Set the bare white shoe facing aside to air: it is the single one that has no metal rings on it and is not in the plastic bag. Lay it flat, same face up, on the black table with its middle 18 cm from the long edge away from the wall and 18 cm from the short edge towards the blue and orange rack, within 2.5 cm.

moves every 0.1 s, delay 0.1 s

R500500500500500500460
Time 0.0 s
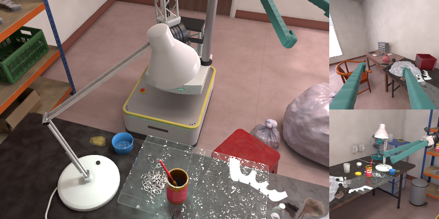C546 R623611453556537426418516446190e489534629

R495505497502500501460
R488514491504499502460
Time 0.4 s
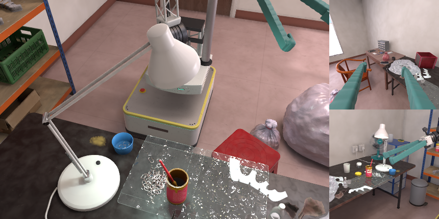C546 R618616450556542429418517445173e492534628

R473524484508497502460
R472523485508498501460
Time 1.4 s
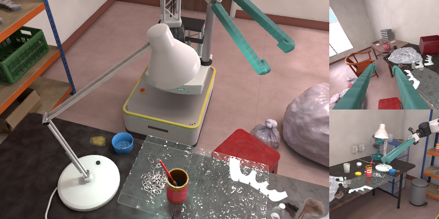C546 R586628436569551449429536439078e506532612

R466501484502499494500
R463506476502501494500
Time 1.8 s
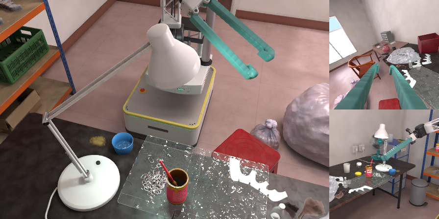C546 R573631427573547450432543441054e506532598

R488534463502510500500
R497540463502512503500
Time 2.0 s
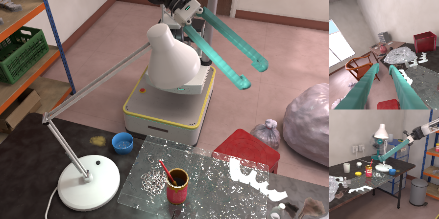C546 R570638419570547447429545446054e506532591

R503542466502512506500
R505543468502513508500
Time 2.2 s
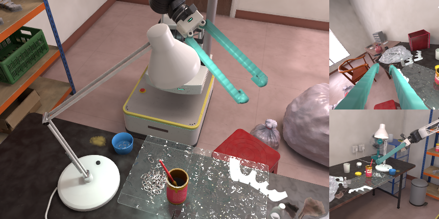C546 R571649410563552442422543454054e506533585

R507544468502514509500
R508543469501515510500
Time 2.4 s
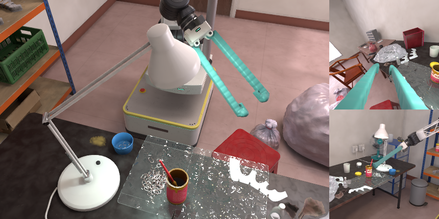C546 R572657404556555438417540461054e508533581

R507541470500516511500
R505537472500517512500
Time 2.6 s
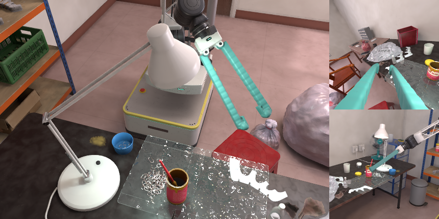C546 R573666398545559433411534470054e511534576

R502532475500517512500
R500526477500516512500
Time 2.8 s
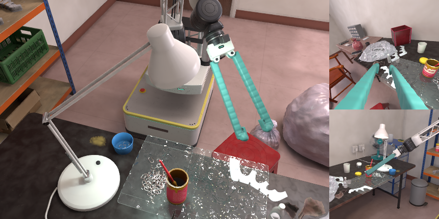C546 R574673392531563429405526481054e515535571

R498521479500516512500
R495519482501517511500
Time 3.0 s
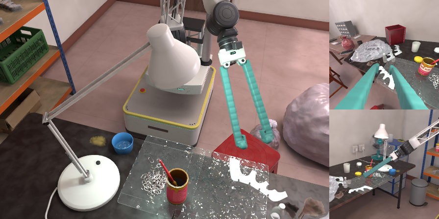C546 R573678387518565426402518492054e520537566

R492518485502517511500
R491519486504516510500
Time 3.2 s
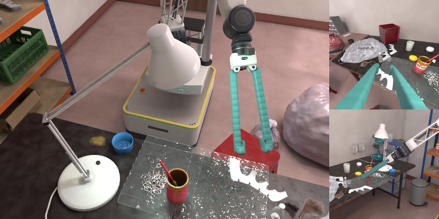C546 R572682384504567426401510504054e526539560

R490523485506516508500
R490527483508516506500
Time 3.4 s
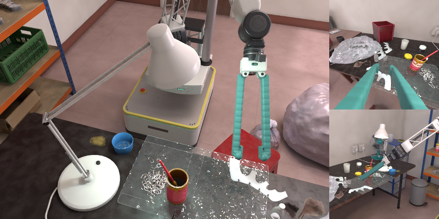C546 R569687380492570429401504516054e532542552

R491529480510514504500
R494528478510511500500
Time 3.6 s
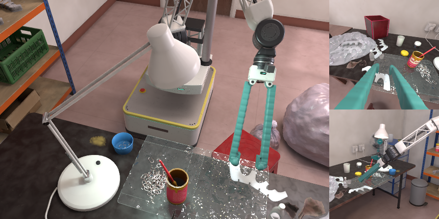C546 R567695375481576438404499528054e538547542

R495523478508508498500
R497515482504505498500
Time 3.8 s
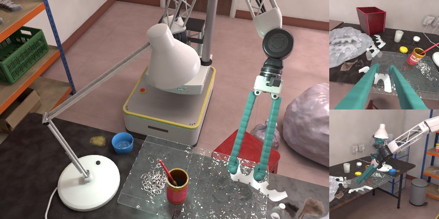C546 R567700370479580444406499533054e541551533

R498509487502503498500
R499503493
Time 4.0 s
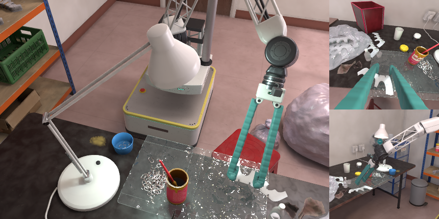C546 R566701369479581445406500535054e542553529

R499501497
hold
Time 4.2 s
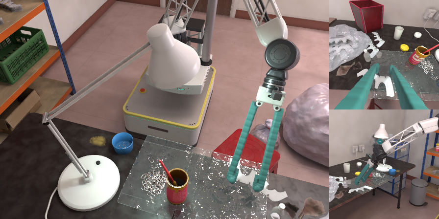C546 R566701368479581445406500535054e542553528

hold
hold
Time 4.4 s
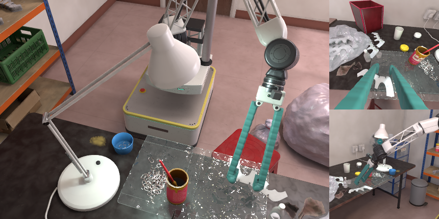C546 R566701368479581445406500535054e542553528

R504509497
R507517495
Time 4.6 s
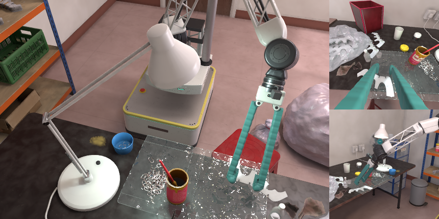C546 R567702367480581445406500535054e542554527

R506517496
R502510499
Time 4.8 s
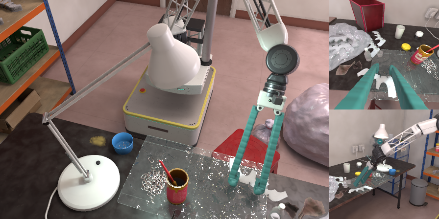C546 R568706366479581445406500535054e544555525

R500509500
R499507500
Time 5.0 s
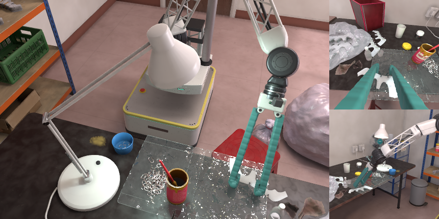C546 R568709366479581445406500535054e544556524

hold
hold
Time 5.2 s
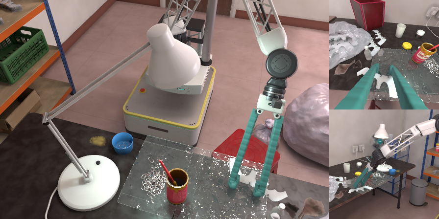C546 R568709366479581445406500535054e544556524

R499500501
R500498502
R501499505
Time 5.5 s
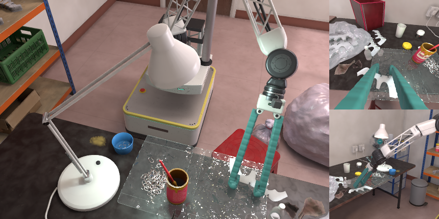C546 R568709367479581445406500535054e544556524

R503500509
R504500513
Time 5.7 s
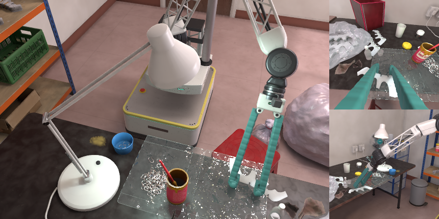C546 R569709368479581445406500535054e544555526

R505500517
R505500518
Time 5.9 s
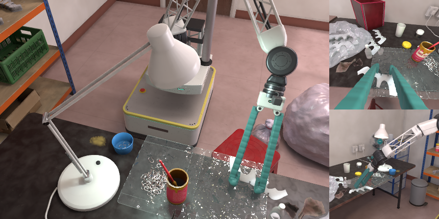C546 R570709371479581445406500535054e544554528

R506500517
R506500517
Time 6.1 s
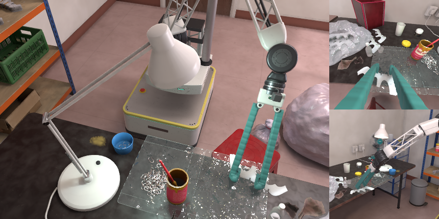C546 R571708376480581444406500535054e544553530

R505500517
R504501516
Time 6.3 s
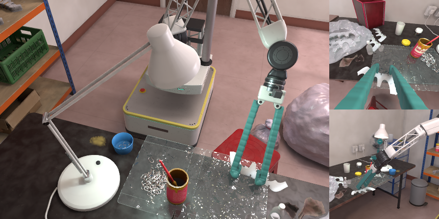C546 R572708378480580444406500535054e545552533

R504500514
R503496509
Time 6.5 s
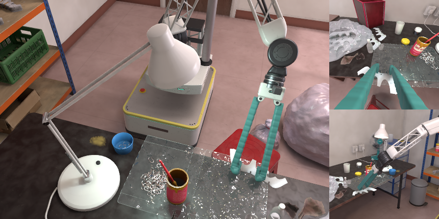C546 R573708382479580444406500535054e545551535

R501492504501499499490
R500491502499497496478
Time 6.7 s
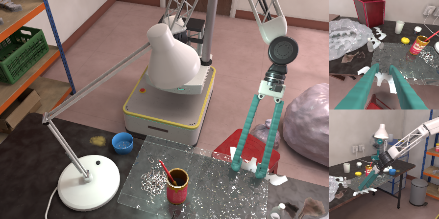C546 R574707383480580444406500535054e544550536

R500491504497494492500
R500489507495491487500
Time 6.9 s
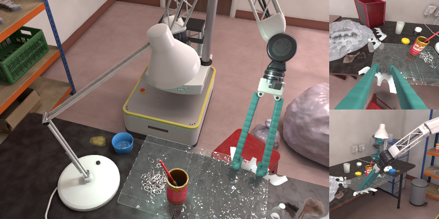C546 R574706384484580443405504532054e540548540

R498488511494490485500
R497489515493490484500
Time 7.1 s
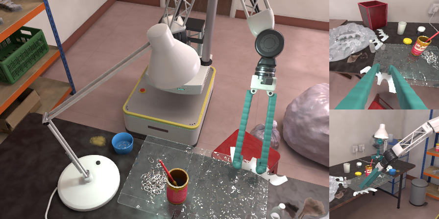C546 R573703385496579439404514525039e533544547

R496491517494490483500
R494492520495491483500
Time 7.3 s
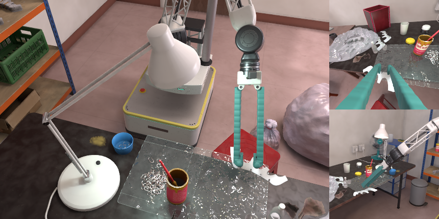C546 R573701389509575435405527517032e526541553

R493495521495492482500
R493499524496493482500
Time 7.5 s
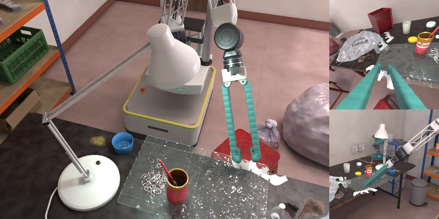C546 R571698393523571433408539510032e519539557

R493501526497493482500
R492500526497494482500
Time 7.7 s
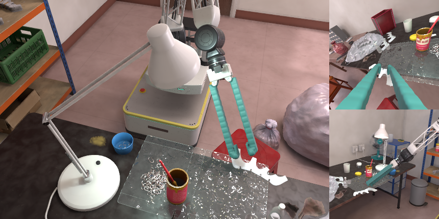C546 R569698398535565432414551504032e515538558

R492502524498495481500
R492503522499495481500
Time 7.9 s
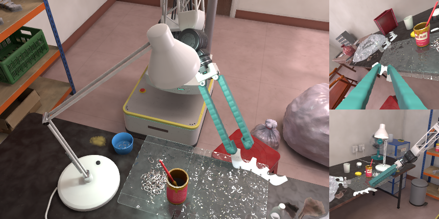C546 R567698403546558432422562500032e510539556

R493505520500496481500
R493507518500496481500
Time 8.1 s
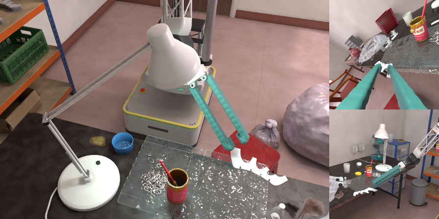C546 R566699408555550433431572497032e506541550

R494508516500497480500
R494509513501497480500
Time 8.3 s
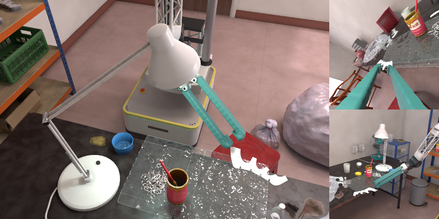C546 R564700412563542435442581496032e501544540

R496510511502497480500
R497512508502497481500
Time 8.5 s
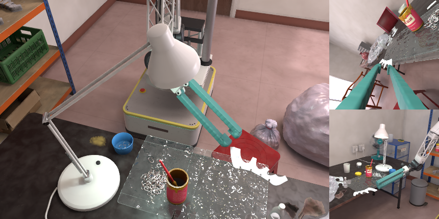C546 R563702415569533436454589496032e495550529

R498512506501497481500
R498512504501497482500
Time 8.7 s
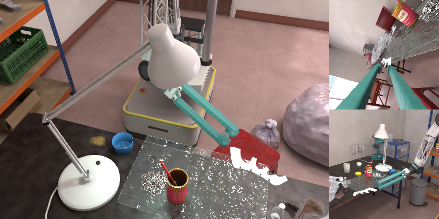C546 R562704416574525437466594497032e489557516

R499512501501498482500
R500513500501498483500
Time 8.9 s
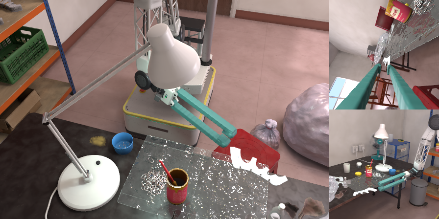C546 R561706417577516438479598498032e484565504

R500514499501498483500
R504512495501498486500
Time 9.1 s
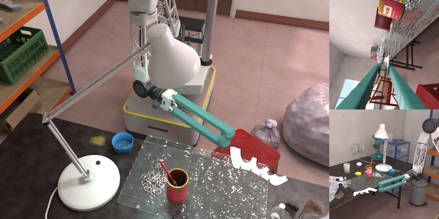C546 R561709417579505439493600500032e480575492

R513511487
R520508483
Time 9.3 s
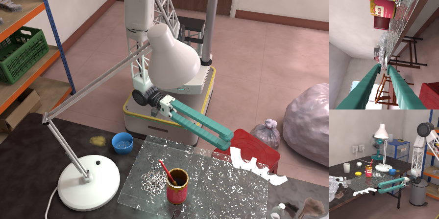C546 R562711416579501439499600501032e480582485

R521505483
R517502486
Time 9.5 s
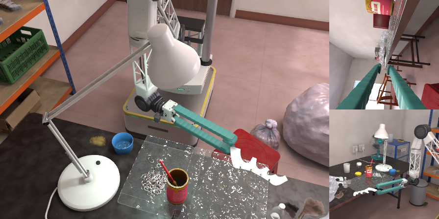C546 R567712412580500440500600500032e485584482

R511500491
R505500495
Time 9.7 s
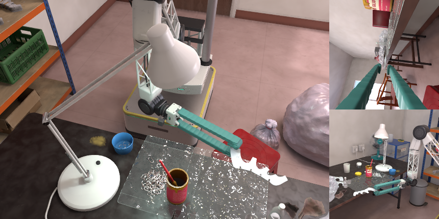C546 R570713409580500440500600500032e487584481

hold
hold
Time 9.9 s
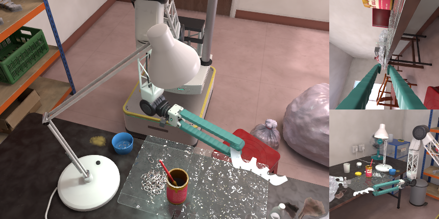C546 R571713408580500440500600500032e488584481

R500500501500500500468
hold
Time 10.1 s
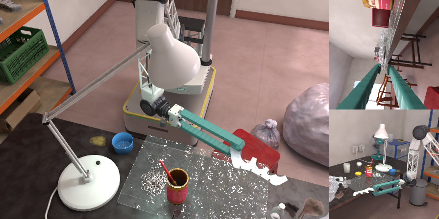C546 R571713408580500440500600500032e488584481

hold
R500499500
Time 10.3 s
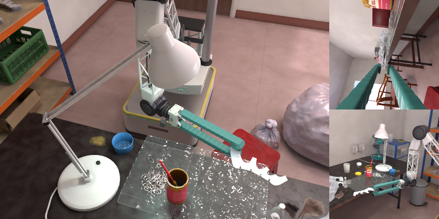C546 R571713409580500440500600500032e488584481

hold
hold
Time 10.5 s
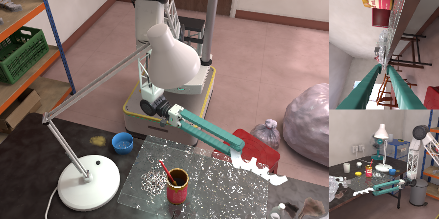C546 R571713409580500440500600500017e488584481

hold
R500500500
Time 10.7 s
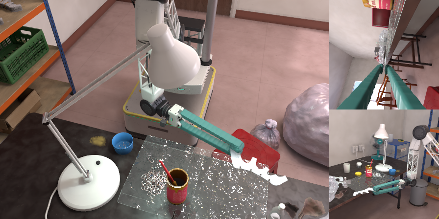C546 R571713409580500440500600500001e488584481

R500499500
R500493500
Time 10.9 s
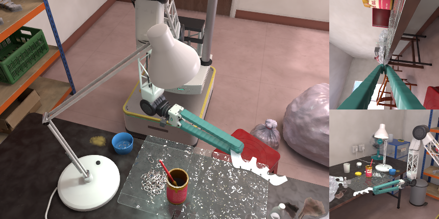C546 R571712408580500440500600500000e488584481

R500485500
R499475501
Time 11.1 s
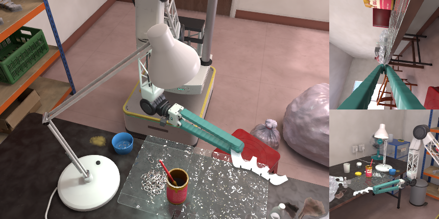C546 R571710408580500440500600500000e488581484

R497469503
R495471504
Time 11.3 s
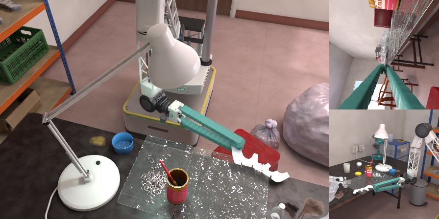C546 R570703409580501440500600500000e489575491

R494479505
R495488503499500499500
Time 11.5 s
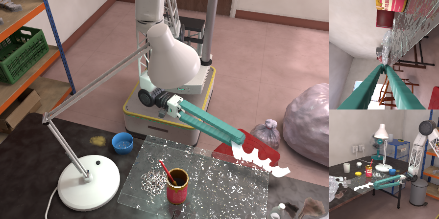C546 R569698410580501440499600500000e488571496

hold
R500500500
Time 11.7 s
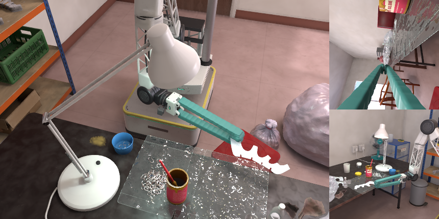C546 R568697410580500440500600500000e488570496

hold
R499499500
